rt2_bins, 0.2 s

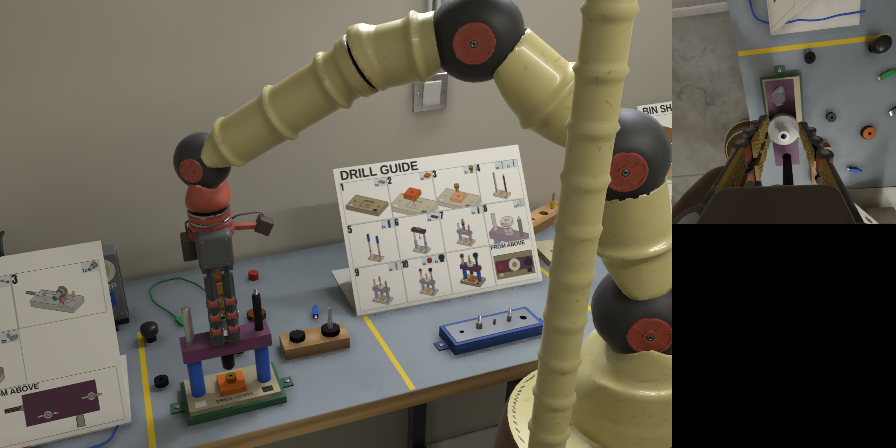R 399 495 152, 0 0 -100, 99 -14 0, 43. Base. Camera -503 656 765, 83 -33 -44, -39 -92 -3

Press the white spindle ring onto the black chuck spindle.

0 128 128 131 128 128 128 188 128 128 128
